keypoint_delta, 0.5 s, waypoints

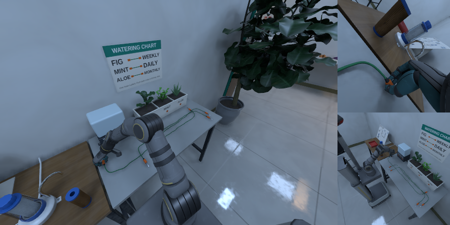R -397 666 333, -13 98 14, -80 -2 -60, 11, tips 13 26 104, 18 49 105, 3 49 106. Base. Camera 688, 0 63 77, 100 0 0

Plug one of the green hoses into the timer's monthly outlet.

R568457566485498503503499515t501514496i499492497m500495498 B500500500
